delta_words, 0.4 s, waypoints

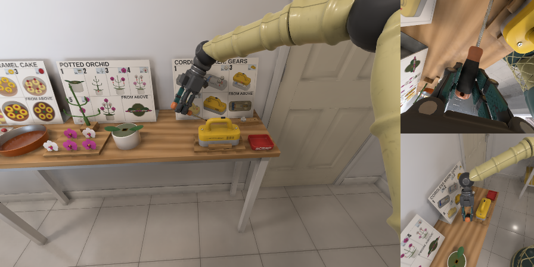R -85 355 641, -48 86 -20, 40 1 -92, 32. Camera 513, 0 61 79, 100 0 0

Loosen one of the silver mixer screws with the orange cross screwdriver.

R left 3 down 2 near 1 tipaway 7 tipright 16 close 4
